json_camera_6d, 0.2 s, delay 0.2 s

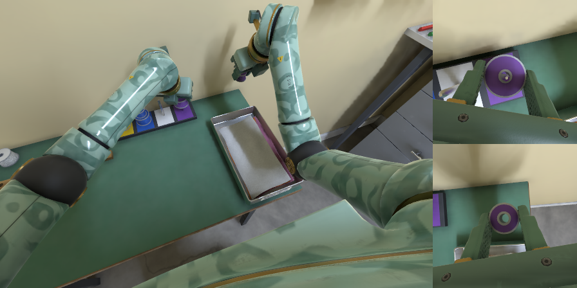R 78 -218 593, -23 9 97, 88 -39 25, 34. L -120 -154 633, 5 5 100, 100 7 -5, 49. Base. Head -20 57. Camera 524, 0 -54 -84
{"right": {"position": [0.078, -0.218, 0.593], "rotation": [-0.406, -0.914, -0.009, 0.884, -0.395, 0.249], "gripper": 0.034}, "left": {"position": [-0.120, -0.154, 0.633], "rotation": [0.070, -0.996, 0.050, 0.996, 0.068, -0.050], "gripper": 0.049}, "base": [0.000, 0.000, 0.000], "head": [-0.353, 1.001]}

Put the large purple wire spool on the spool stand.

{"right": {"position": [0.077, -0.218, 0.593], "rotation": [-0.406, -0.914, -0.009, 0.884, -0.395, 0.249], "gripper": 0.000}, "left": {"position": [-0.120, -0.148, 0.642], "rotation": [0.071, -0.996, 0.047, 0.996, 0.068, -0.050], "gripper": 0.039}, "base": [0.000, 0.000, 0.000], "head": [-0.354, 1.001]}
